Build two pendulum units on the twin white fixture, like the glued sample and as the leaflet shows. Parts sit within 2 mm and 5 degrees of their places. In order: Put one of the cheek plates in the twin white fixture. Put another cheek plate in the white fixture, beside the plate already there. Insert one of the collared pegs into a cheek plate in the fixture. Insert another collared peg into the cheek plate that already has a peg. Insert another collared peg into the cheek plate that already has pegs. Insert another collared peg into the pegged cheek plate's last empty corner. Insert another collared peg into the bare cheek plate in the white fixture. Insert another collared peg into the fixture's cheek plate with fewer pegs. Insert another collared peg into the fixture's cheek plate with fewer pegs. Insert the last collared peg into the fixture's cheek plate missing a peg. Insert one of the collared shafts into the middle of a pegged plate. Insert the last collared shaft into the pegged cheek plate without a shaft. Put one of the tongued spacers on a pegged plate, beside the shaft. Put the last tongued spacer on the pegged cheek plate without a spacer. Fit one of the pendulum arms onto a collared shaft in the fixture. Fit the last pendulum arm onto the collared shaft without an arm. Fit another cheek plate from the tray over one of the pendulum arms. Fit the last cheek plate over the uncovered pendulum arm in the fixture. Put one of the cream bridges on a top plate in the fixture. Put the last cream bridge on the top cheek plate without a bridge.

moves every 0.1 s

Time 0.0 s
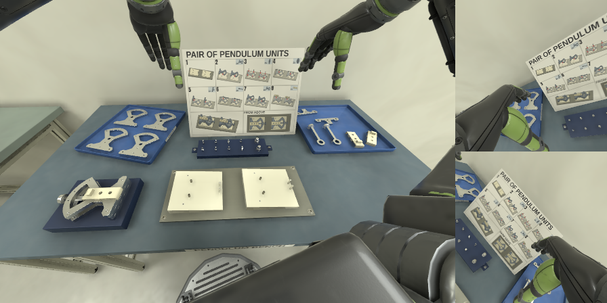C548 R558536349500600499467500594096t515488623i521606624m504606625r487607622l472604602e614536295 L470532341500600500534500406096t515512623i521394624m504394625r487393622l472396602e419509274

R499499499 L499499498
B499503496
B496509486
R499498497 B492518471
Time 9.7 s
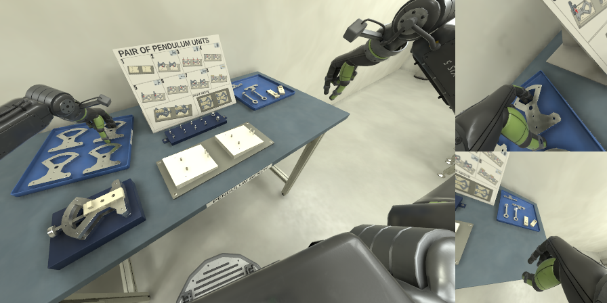C548 R580555362500600500492500600009t515530625i515563625m506543574r490540566l478539559e621545286 L384596361499600501534501406081t515501625i523405625m507405625r490460566l479461559e384549261

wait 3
Lt500496500i500505500m500505500
hold
Lt500496500i500504500m500505500
Lt500496500i500505500m500505500
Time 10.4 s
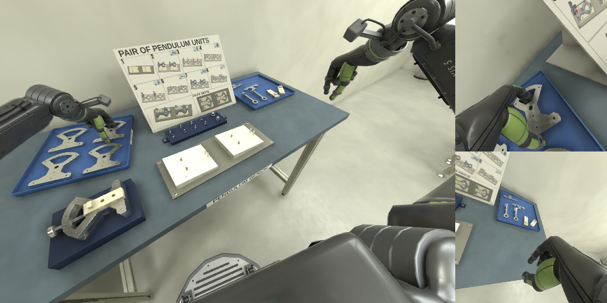C548 R580555362500600500492500600009t515530625i515563625m506543574r490540566l478539559e621545286 L384596361499600501534501406073t515498625i523410625m507410625r490460566l479461559e384549261

L500499499t500496500m500505500
L500499499t500496500i500499500m499500500
Lt500499500i501500500m499500500
Lt500494500i500503500m500503500r500500499
Lt501487500i500508500m500507499r500500497l500500498
Lt501481500i499509500m500509499l500500497
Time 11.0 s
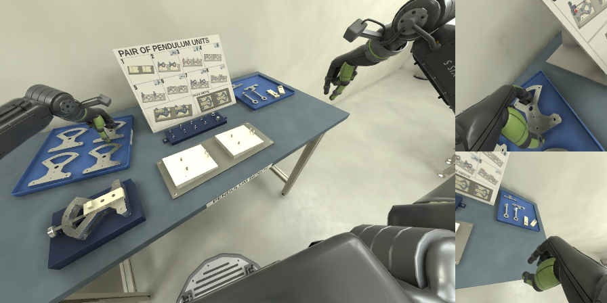C548 R580555362500600500492500600009t515530625i515563625m506543574r490540566l478539559e621545286 L384596361499600501534501406068t515496624i524413625m506413625r490460564l479461558e384549261

Lr500500497
Lt501481499i499509500m500509499r500500497l501499497
Lr500500497
Lr500500497l500499498
Lr500500497l500500498
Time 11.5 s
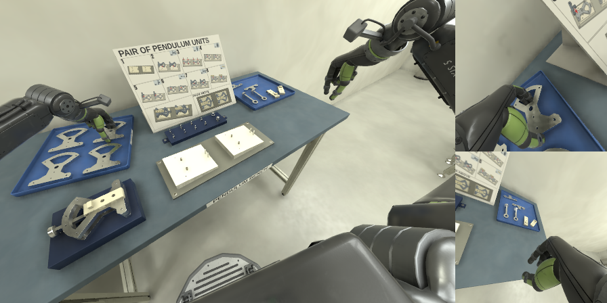C548 R580555362500600500492500600009t515530625i515563625m506543574r490540566l478539559e621545286 L384596361500600501534501406067t515495624i523414625m506413625r490460560l479460554e384549261

L499496499
L499490499i500509500r500499498l500499498
L500485499
L500484499
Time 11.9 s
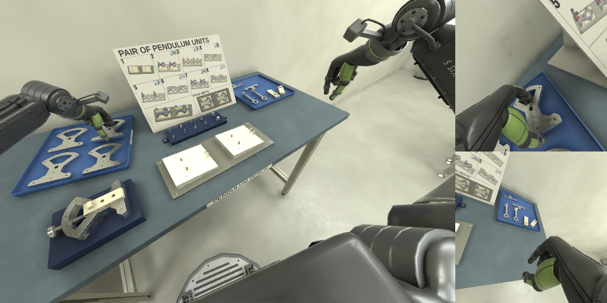C548 R580555362500600500492500600009t515530625i515563625m506543574r490540566l478539559e621545286 L384593361500600501534501406067t515495624i524413626m507413625r491459557l479459552e384548261

L500487498r499499499l500499499
hold
hold
Lr500498499
hold
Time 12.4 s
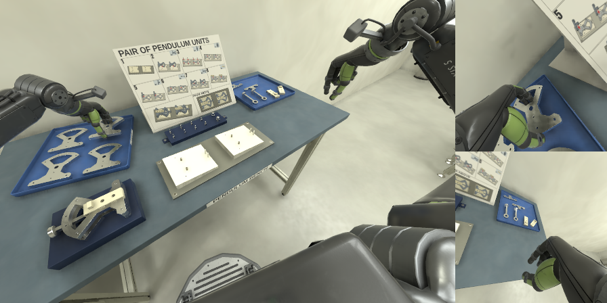C548 R580555362500600500492500600009t515530625i515563625m506543574r490540566l478539559e621545286 L384590361499600501534501406067t515495624i524413626m507413625r490458556l478458551e384547261

L500495499
L500488499
L501476498
L503461497501501500500
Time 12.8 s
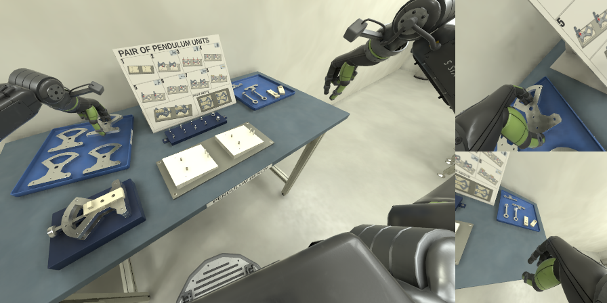C548 R580555362500600500492500600009t515530625i515563625m506543574r490540566l478539559e621545286 L384585360499600501534501406067t515495624i524413626m507413625r490457556l478458551e384545261

L510455493501503500500
L522459487500507501500e499480495
L534470480500510501500e495484490
L545483475500513501500e492492486
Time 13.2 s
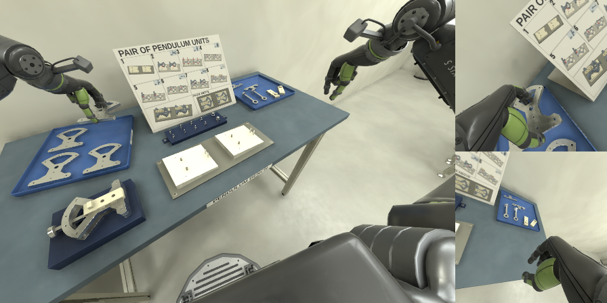C548 R580555362500600500492500600009t515530625i515563625m506543574r490540566l478539559e621545286 L393569356498600502525502403067t515495624i524413626m507413625r490457556l478458551e383537258

L550493473500515501500
L552496472500516502500
L553496473500516502500
L553496474500516501500
